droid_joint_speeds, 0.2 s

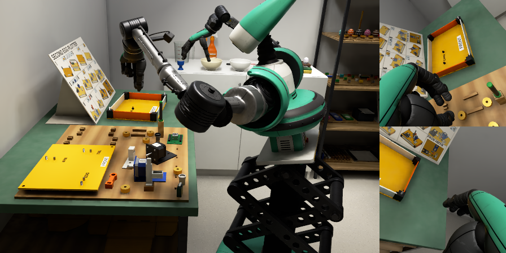R joints 117 76 -63 124 -91 93 -139, 464 -262 1049, 0 0 -100, 99 10 0, 96, tips 15 -12 123, 21 106 124, 4 106 125, -13 107 122, -28 104 102. L joints 147 78 -101 109 123 -80 -21, 461 257 1051, -1 1 -100, -54 84 1, 14, tips 15 -33 124, 23 -61 125, 7 -62 125, -10 -40 66, -21 -39 60. Torso joints 140. Base. Camera -112 1244 1378, 34 -86 -38, -92 -38 3

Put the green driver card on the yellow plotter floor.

[-0.03, 0.06, -0.01, -0.03, 0.01, -0.06, -0.07, 0.00, 0.000, 0.000, 0.000, 0.000, 0.000, 0.000, 0.000, 0.000, 0.000, 0.000, 0.000, 0.000, 0.000, 0.000, 0.000, -0.01, -0.07, 0.00, 0.00, -0.01, 0.03, 0.05, 0.86, 0.000, 0.000, 0.000, 0.000, 0.000, 0.000, 0.000, 0.000, 0.000, 0.000, 0.000, 0.000, 0.000, 0.000, 0.000, 0.000, -0.064, 0.174, 0.13]
